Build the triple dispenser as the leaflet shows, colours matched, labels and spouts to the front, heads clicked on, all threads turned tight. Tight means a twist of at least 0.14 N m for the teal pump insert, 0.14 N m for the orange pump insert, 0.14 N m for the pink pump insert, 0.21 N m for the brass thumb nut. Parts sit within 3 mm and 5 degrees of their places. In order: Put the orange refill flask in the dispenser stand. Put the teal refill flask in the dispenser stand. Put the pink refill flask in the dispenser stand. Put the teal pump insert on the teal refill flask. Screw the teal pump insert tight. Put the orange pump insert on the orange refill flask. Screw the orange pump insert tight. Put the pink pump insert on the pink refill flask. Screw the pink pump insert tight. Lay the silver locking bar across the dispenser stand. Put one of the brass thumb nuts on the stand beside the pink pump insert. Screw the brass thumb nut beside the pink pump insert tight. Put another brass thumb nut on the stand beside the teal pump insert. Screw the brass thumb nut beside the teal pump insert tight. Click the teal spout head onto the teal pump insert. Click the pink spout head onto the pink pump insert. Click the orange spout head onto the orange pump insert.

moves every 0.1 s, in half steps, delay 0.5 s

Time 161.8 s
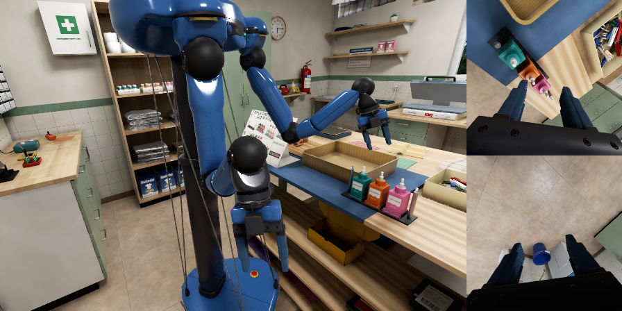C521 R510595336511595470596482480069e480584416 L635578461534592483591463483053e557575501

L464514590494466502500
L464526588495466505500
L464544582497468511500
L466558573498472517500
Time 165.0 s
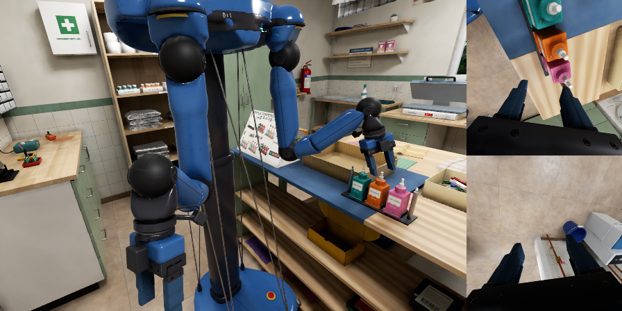C521 R462595317498595468580482443069e467584402 L628594433528595484596473508053e554584475

L534490574498474494500
L541488593498468492500
L541488599497464490500
L537488600497464490500
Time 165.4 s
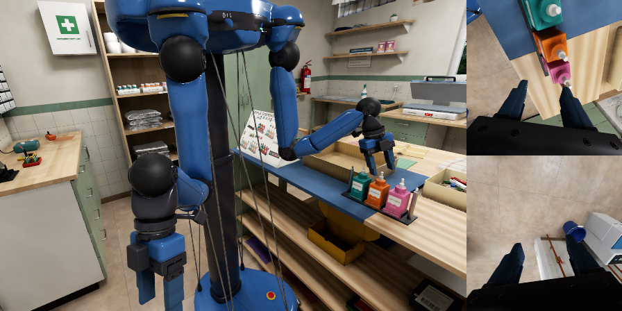C521 R462595316498595468580482443069e467584402 L629593435529594484596472510053e554584475

L534488603496464493500
L530490604496462493500
L524492605497462495500
L519494609497464497500
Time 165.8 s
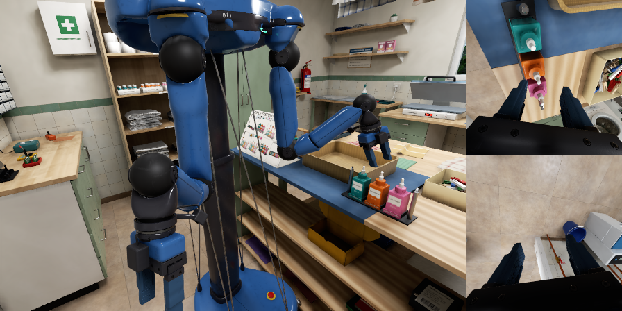C521 R462595317498595468580482443069e467584402 L637591454537592490589468532053e553584477

L515496612497464497500
L509496611497464497500
L502496609498466499500
L500498610496466501500
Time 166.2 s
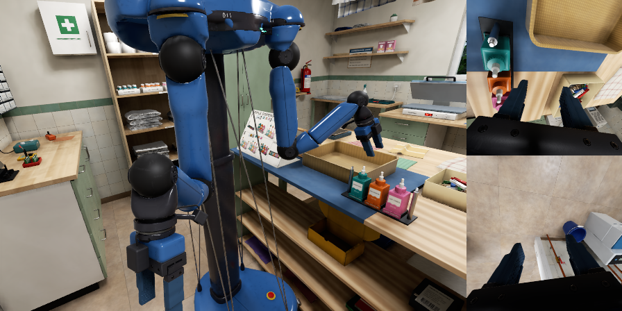C521 R462595317498595468580482443069e467584402 L644589476543590498575466556053e554584479

L498500610496466501500
L496500611498466501500
L496500611500464500500
L494500611500464500500
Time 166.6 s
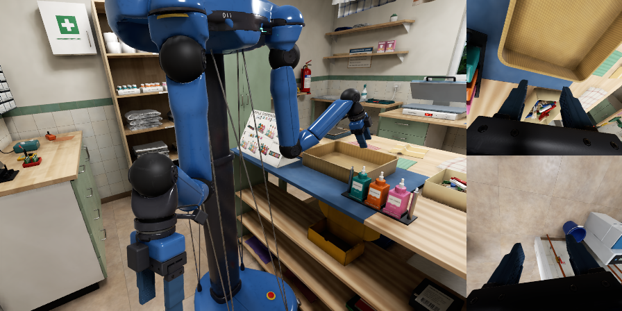C521 R462595317498595468580482443069e467584402 L646588501544590506557467575053e558584482

L494500611498466499500
L496500609498466499500
L493508607498464499500
L489516606494464500500
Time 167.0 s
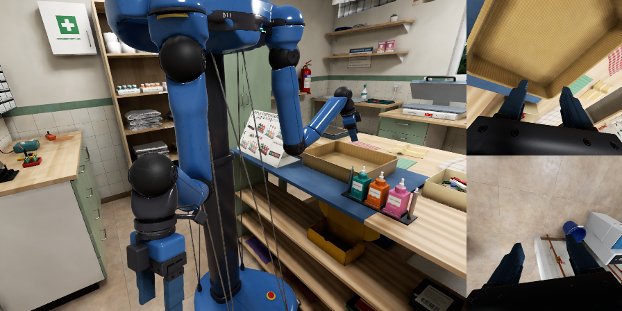C521 R462595317498595468580482443069e467584402 L645588525541590515536469588053e563582487

L488524603490464503500
L485530597489466505500
L482538588487468506500
L481544577483468507500
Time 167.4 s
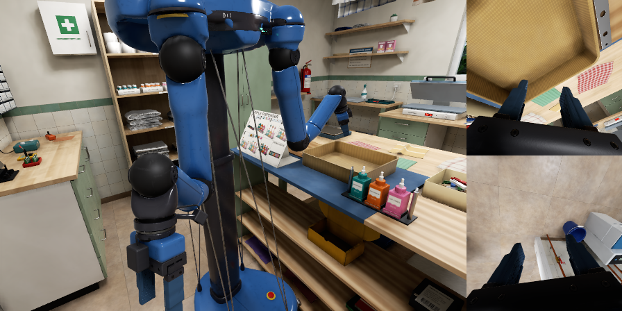C521 R462595317498595468580482443069e467584402 L644589549537590523511471595053e569580496

L479550570482468509500
L478554564482470511500
L476556558483472513500
L477558554481472515500
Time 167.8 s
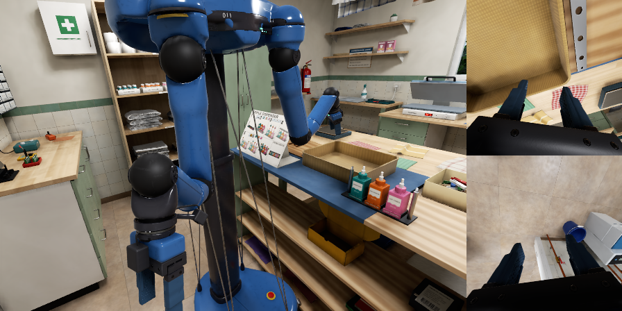C521 R462595317498595468580482443069e467584402 L640596570528593523487480597053e573576506

L476560550481472515500
L475558546483474515500
L479548539487478514500
L485534529490484511500
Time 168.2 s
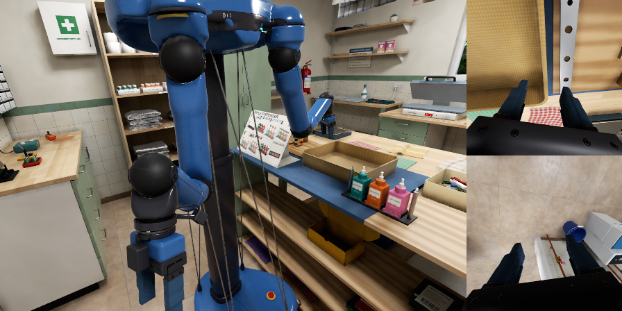C521 R462595317498595468580482443069e467584402 L636608585516598514466492594053e577570517

L493516514495492505500
L497504503
hold
L499498498500500500500
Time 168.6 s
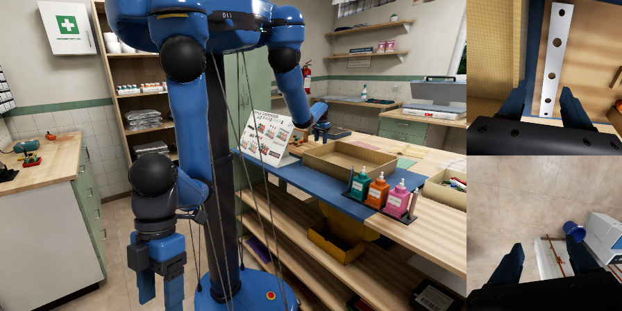C521 R462595317498595468580482443069e467584402 L631621595503600503449499586053e582561528

L500502500
L501516502
L502532501499500498500
L502544501
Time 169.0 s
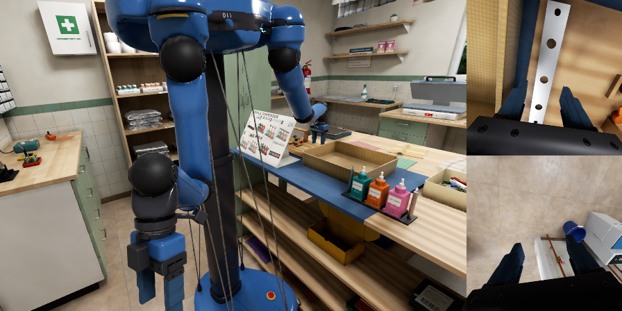C521 R462595317498595468580482443069e467584402 L630623597500600500446500584053e584558531

L500546500
L500536500
L500524500
L500512500
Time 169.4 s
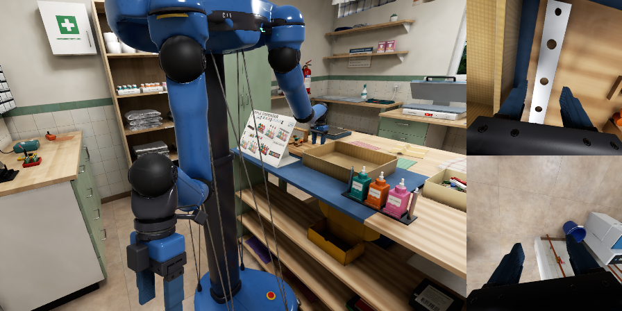C521 R462595317498595468580482443069e467584402 L630627597501600500446500584053e584558532

hold
hold
L500498500500500500460
L500500500500500500460
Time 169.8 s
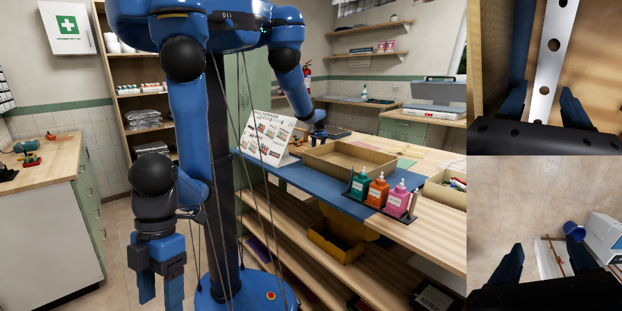C521 R462595317498595468580482443069e467584402 L630635597501600500446501584053e585555534

L500500500500500500460
L500500500500500500460
L500498500500500500464
hold
hold
